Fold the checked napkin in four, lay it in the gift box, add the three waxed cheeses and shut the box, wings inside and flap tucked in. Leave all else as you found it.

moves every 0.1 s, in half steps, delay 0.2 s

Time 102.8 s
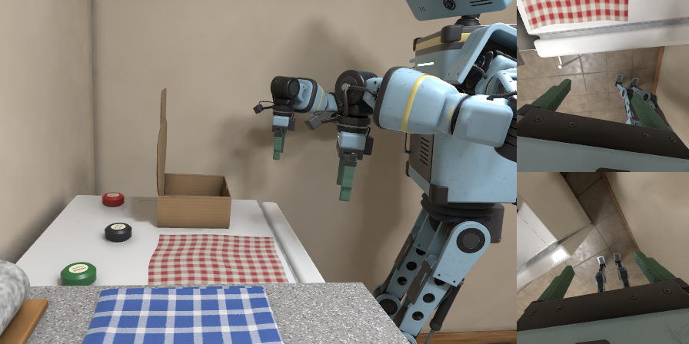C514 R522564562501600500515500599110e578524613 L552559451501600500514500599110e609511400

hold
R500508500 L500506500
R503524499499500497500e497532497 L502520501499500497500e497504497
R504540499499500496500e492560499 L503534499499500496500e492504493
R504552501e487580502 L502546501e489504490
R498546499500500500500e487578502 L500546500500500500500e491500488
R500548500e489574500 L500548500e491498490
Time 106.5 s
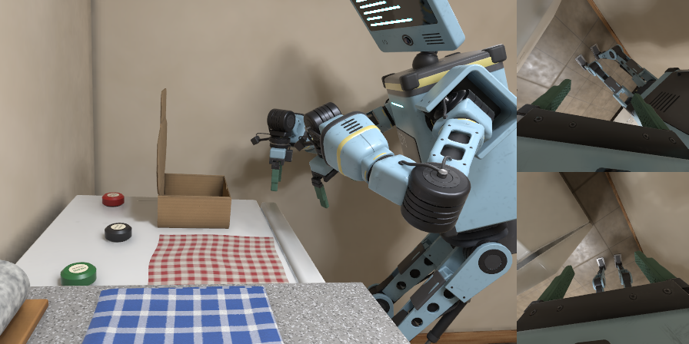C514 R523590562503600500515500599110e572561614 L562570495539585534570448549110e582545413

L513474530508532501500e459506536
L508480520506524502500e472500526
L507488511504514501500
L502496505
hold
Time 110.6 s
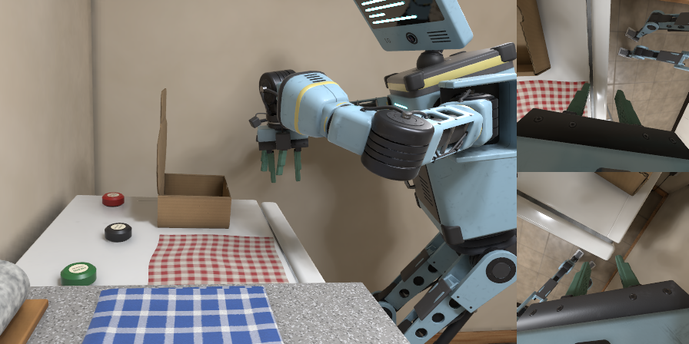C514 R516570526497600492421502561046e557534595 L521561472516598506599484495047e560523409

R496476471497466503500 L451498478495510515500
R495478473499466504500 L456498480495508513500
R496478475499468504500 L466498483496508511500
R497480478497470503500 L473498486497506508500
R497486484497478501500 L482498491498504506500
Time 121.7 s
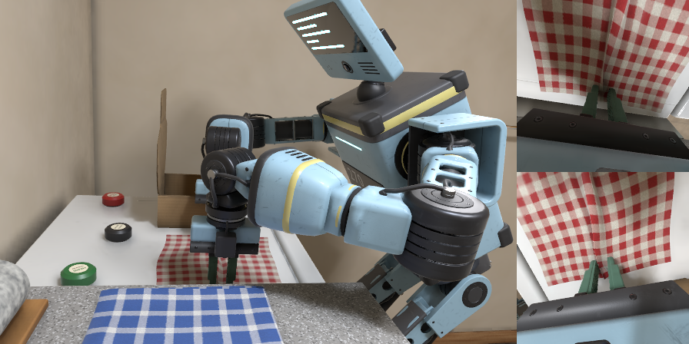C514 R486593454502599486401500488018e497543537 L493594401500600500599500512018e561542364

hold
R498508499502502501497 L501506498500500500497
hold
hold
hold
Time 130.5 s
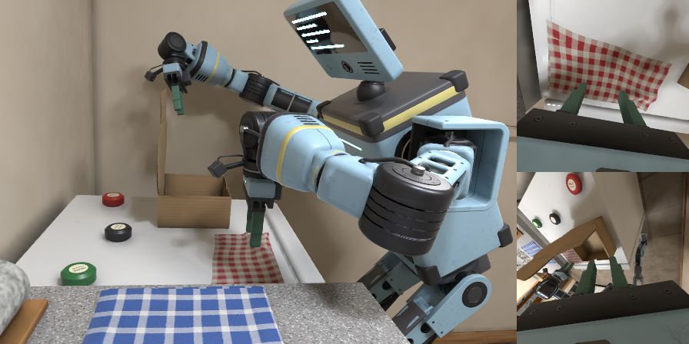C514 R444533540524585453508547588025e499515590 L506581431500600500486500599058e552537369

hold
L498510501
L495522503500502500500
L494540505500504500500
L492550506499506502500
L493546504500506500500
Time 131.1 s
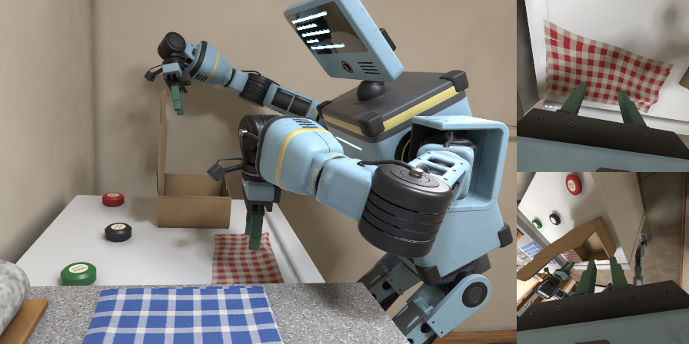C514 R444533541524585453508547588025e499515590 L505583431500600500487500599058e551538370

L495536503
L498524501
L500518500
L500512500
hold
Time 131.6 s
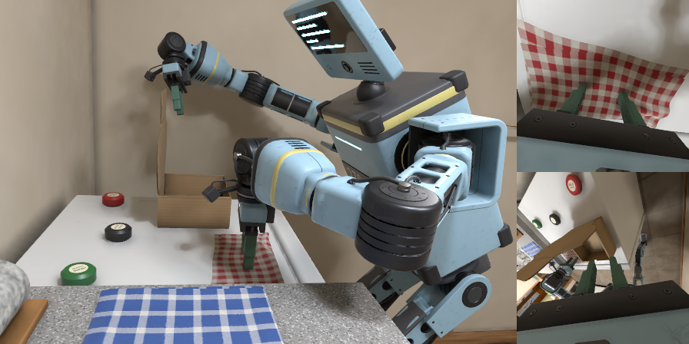C514 R444533540524585453508547588025e499515590 L504594432500600500490500600058e551544370

hold
L500510500500502500493
L500510500500502500490
hold
L501510498500500500494
hold
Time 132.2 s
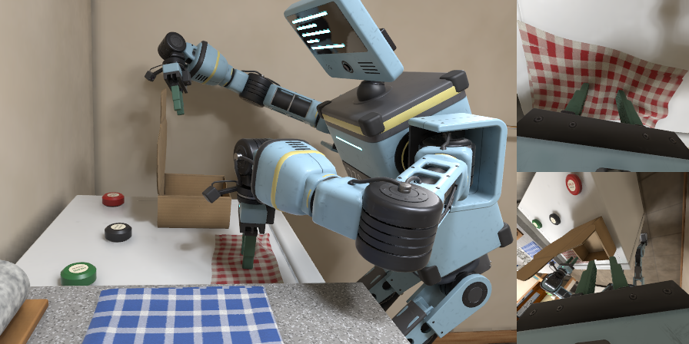C514 R444533541524585453508547588025e499515590 L504594432499600500491500600048e551544370

L502510499500500500496
hold
L502510501501500498495
hold
L500510500500502500495
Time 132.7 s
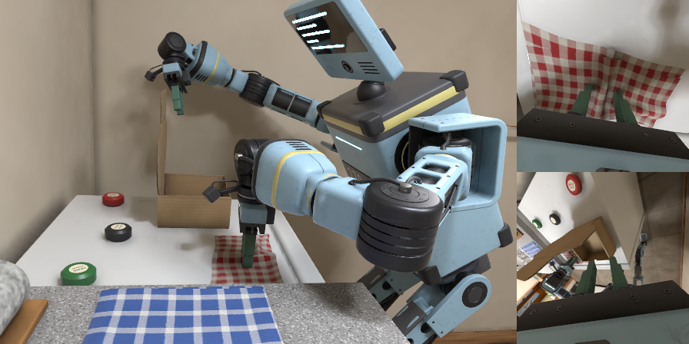C514 R444533541524585453508547588025e499515590 L504594432499600500492500600039e551544370

hold
L502510499500500500495
hold
L502510499501500498495
hold
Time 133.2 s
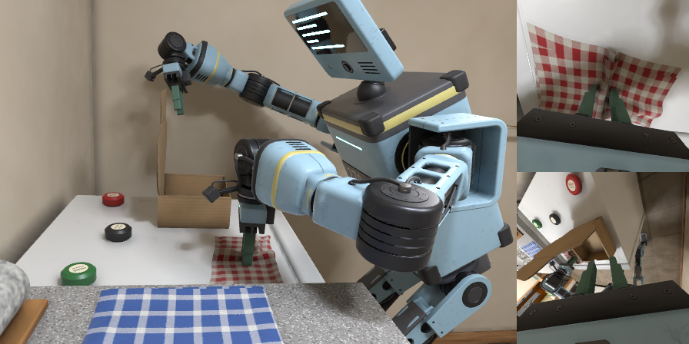C514 R444533541524585453508547588025e499515590 L504594432499600500492500600025e551544370

L500510500501500498495
hold
L502510501500502500495
hold
L502510501500500500496
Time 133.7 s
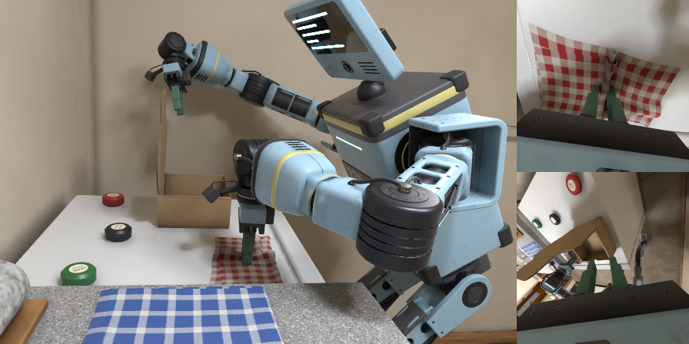C514 R444533541524585453508547588025e499515590 L504594432500600500492500600017e551544370

Le500498500
Re502492501
hold
L501510498501502498495
hold
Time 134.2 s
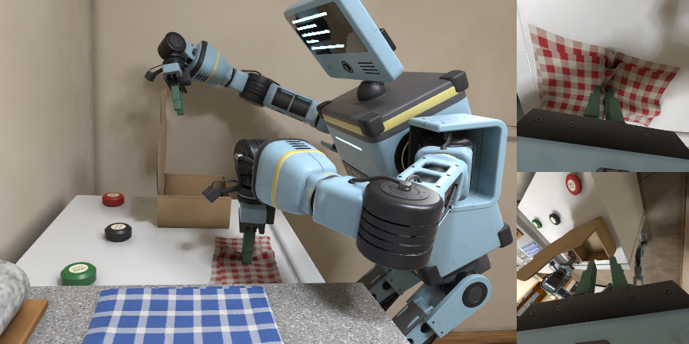C514 R444533541524585453508547588025e499514590 L504594432499600500493500600011e551543370

L502510499498500499495
L502510499498500499495
hold
hold
hold
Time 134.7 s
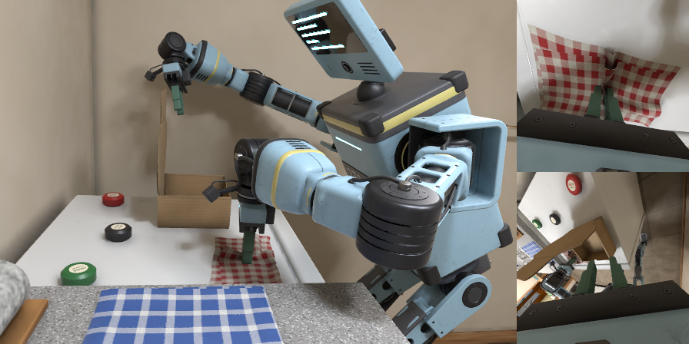C514 R444533541524585453508547588025e500514590 L504594432499600500494500600009e551543370

hold
hold
L500510500501502498500
hold
L502510499500500500500
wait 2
L502498499
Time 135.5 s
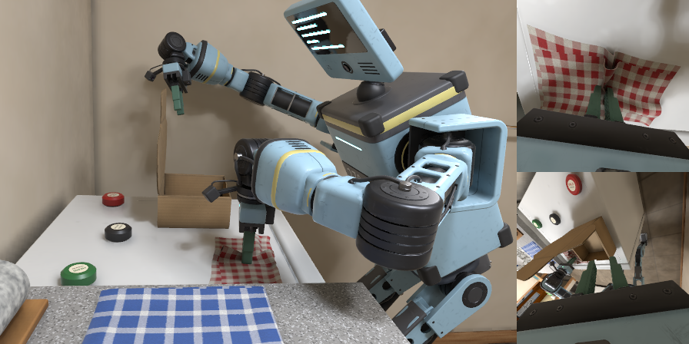C514 R444533541524585453508547588025e500514590 L504594432499600500494500600009e551543370

L502484501
L500458500
L500434500
L502420501e493460504
L499418502e493454504
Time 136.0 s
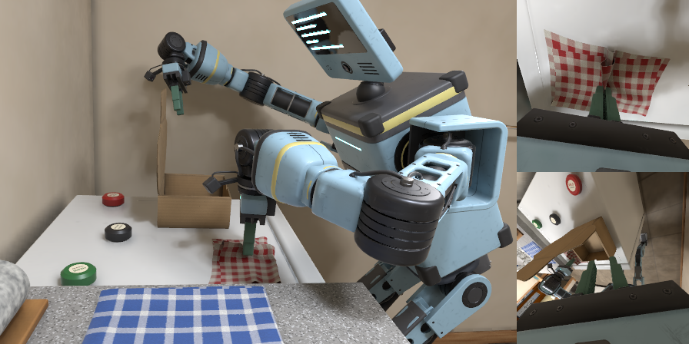C514 R444533540524585453508547588025e499514590 L504587432499600500494500600003e550541370

L489420503e484460512
L477424508e473466521
L457442512496496499500e464454531
L437458517494492498500e455452539
L427470520496490499500e457450548
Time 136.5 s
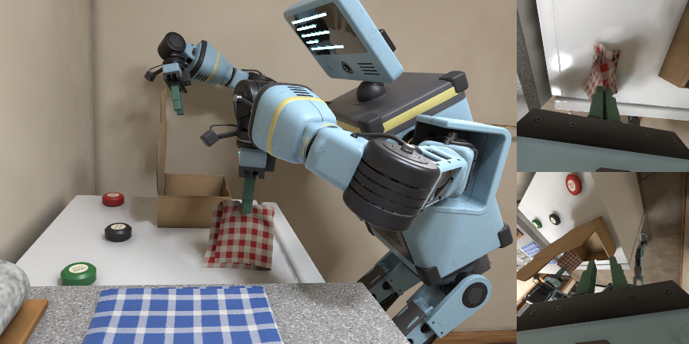C514 R444533540524585453508547588025e499514590 L500566433500600500494500600003e547531373

L425478520496490499500e456460552
L426480518494490500500e458474552
L433482516496492501500e460480553
L450488513496494501500e471484542
L469492507e484486527
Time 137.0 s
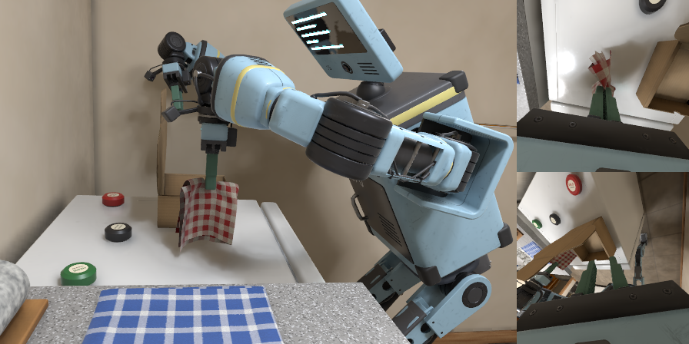C514 R444533540524585453508547588025e499514590 L480559438501600495485506599003e535519386

L484496504e495492511
Le499498502
L500502500499500502500
hold
L500500500
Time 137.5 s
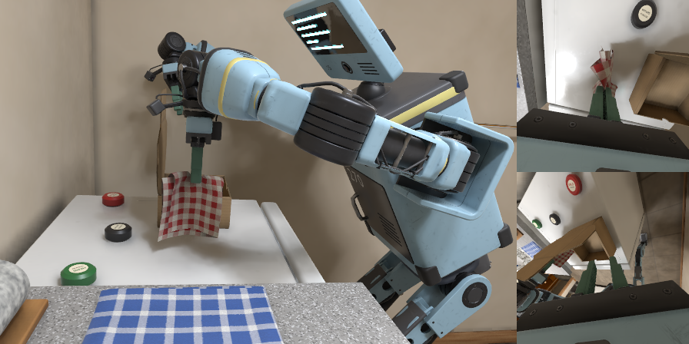C514 R444533540524585453508547588025e499514590 L474557440501600493483507598003e530516393

hold
hold
hold
hold
hold
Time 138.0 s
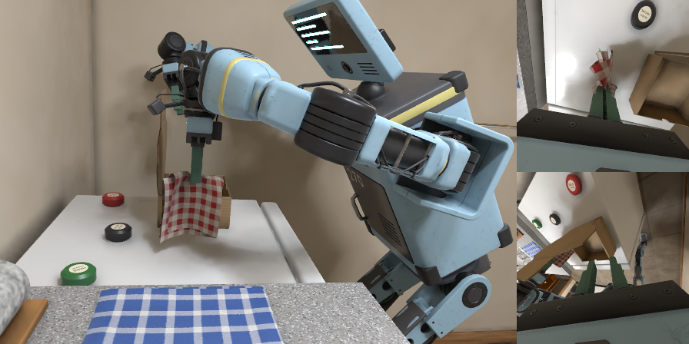C514 R444533540524585453508547588025e499514590 L474557440501600493483507598003e531516393

hold
hold
hold
hold
hold
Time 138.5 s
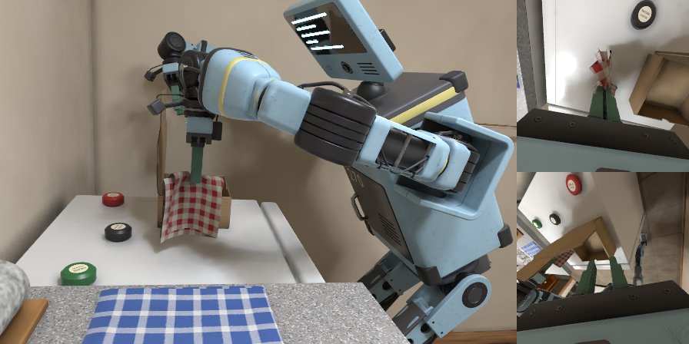C514 R444533540524585453508547588025e499514590 L474557440501600493483507598003e531516393

hold
hold
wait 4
L497502512
L495506526498500499500
L490512547496500499500
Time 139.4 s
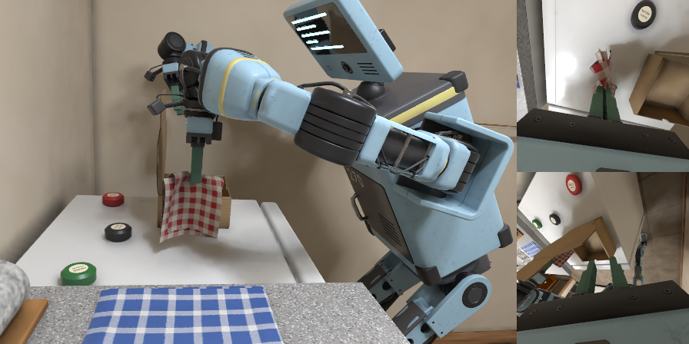C514 R444533540524585453508547588025e499514590 L474557440501600493483507598003e531516393

L488518563494500498500
L486520571494500498500
L485520573e469498562
L487522573496500501500
L487526571496500501500
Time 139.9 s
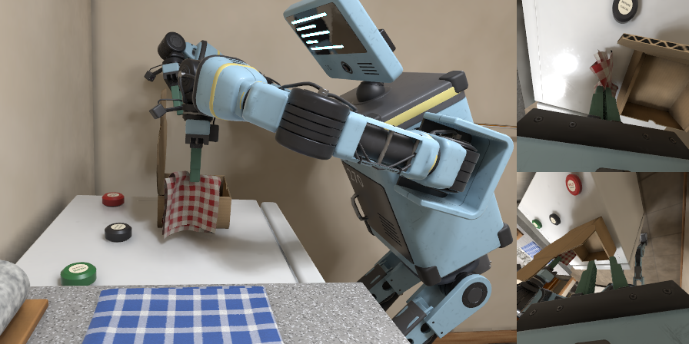C514 R444533541524585453508547588025e499514590 L471561455502599489483511598003e524517404

L487532565
L486536561504500501500
L488538557506500502500
L490542555508500502500
L491542554508500502500
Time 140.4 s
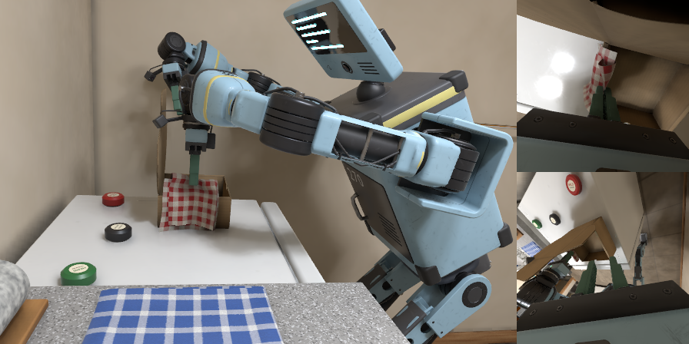C514 R444533541524585453508547588025e500514590 L468570474502599489483511598003e517520420

L489542551510500503500e491520531
L489540551512500503500
L489536551512500501500
L489532551512500501500
L489532551513500504500
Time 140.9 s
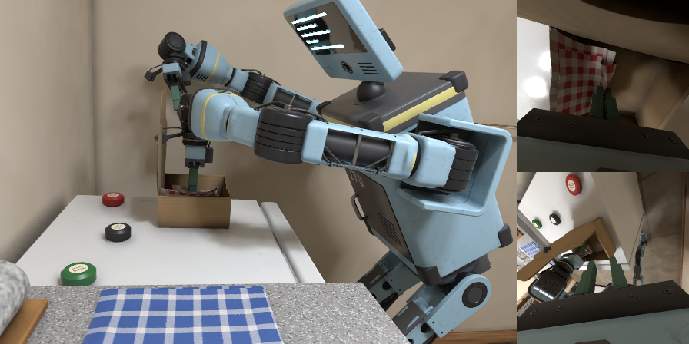C514 R444533541524585453508547588025e499514590 L466581488500600497483503598003e515527429

L489526551515500504500
L490522549515500504500
L492516541512500503500
L493512529510500503517
L497506518
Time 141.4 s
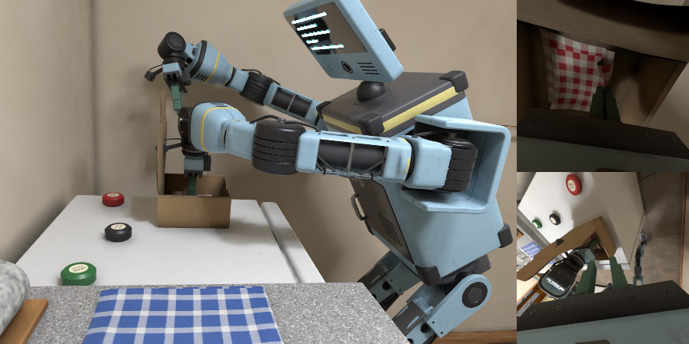C514 R444533540524585453508547588025e499514590 L463589502498599510483490598003e514534437

hold
hold
hold
hold
R494504500500504500500 L500488500
R488510499499510498500 L502472499e501478496
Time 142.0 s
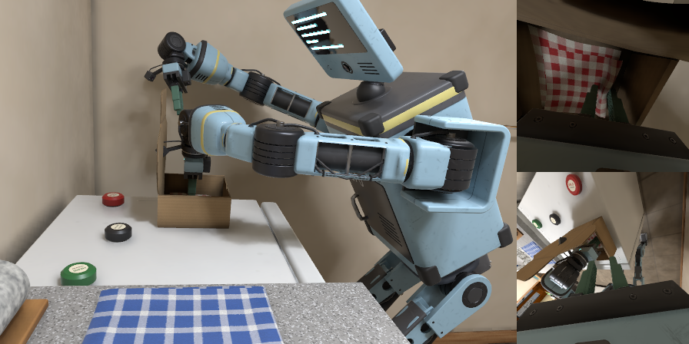C514 R444533540524585453508547588025e499514590 L463590505497599513483486598020e514536439

R478520498495518494500 L503450497
R468530497494524492500 L503434490500502500500
R459534496495530490500 L506440473501510502500
R456536493493532490500 L512452451501520504500
R456536493493532490500 L516468430500526506500
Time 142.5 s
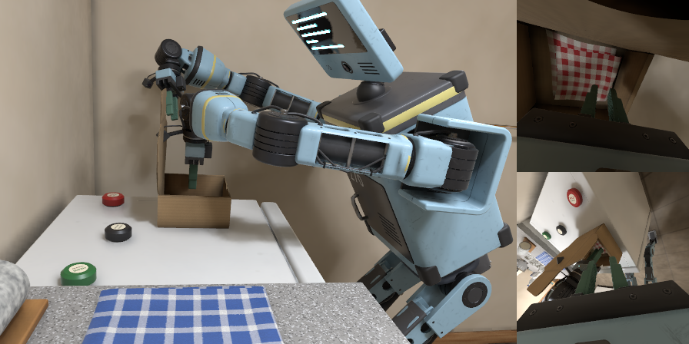C514 R438538540520582447524549584025e499516589 L463578504497599514485486598020e514530437

R456538495493534490500 L518476416502530509500e517492407
R457536491495534490500 L520484410502532509500e524494403
R459538490495534490500 L522484411502534509500e529494408
R463538485493534490500 L519484414502534507500
R468538482493534490540 L513486418502532507500
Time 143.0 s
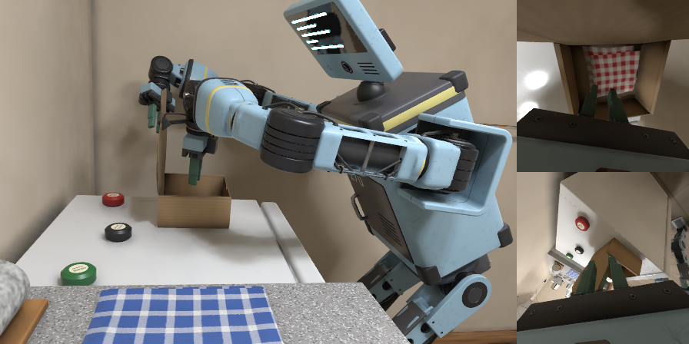C514 R427548539511577438551550570025e496522584 L467571485493598516509485598020e518526415

R471536479493532490540 L506492423500532508500
R476534476493532488540 L502496423500532508500
R483532474492530485539 L494500427502532509500
R486530475492530483500 L484504427501532511500e529508457
R489530474493530481500 L472512431501532511500
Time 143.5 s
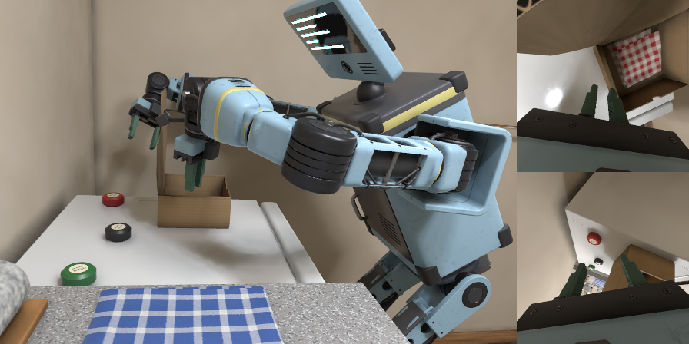C514 R418559533498572431577545545068e495529583 L469567460490597521543486589020e526528396

R490530470493530481500 L461518434499534510500
R491532468493530481500e502512507 L450526442499534510500
R493530467492528483500 L445526453501532511500
R497528466492528483500 L446526465501532511500
R499530462491530481500 L445524475499532510540
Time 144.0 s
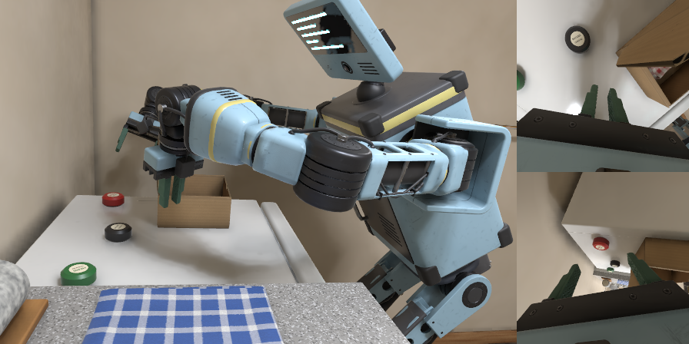C514 R415567525490568428593532517085e495534585 L459572443488596525570490571020e531532389

R499530462491530481500 L435524487499532510540
R499532460492528483500 L425522499501532511540
R499532462492528483500 L432516513501530511540
R499530462493530481500 L441512524499526510530
R498528464492528483500 L458506523500520508500
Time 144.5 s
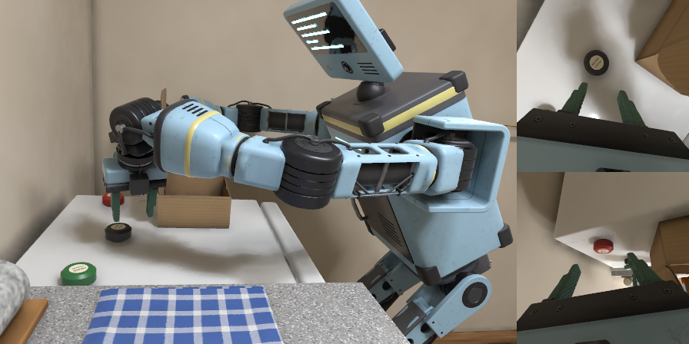C514 R415574515482565427598518492085e495538586 L444578438488595530587496549056e524536400

R499526466494524486500 L475502515501512504500
R500520477495518488500 L488500507499504502500
R500510485498512493500
hold
R499500498 L500500500
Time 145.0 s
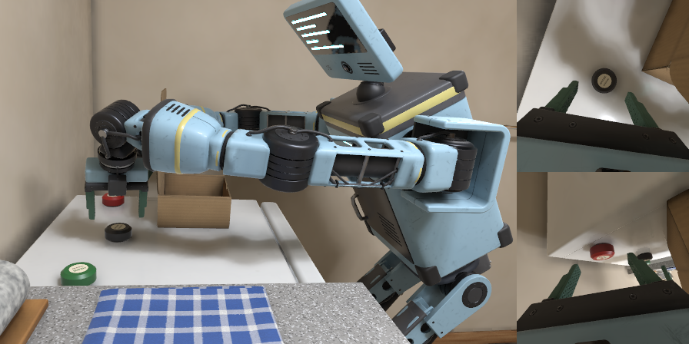C514 R414582506474564428594501467085e495541584 L434580443488594532594500534086e517535417

hold
hold
L499512504
L498526508
L496542513
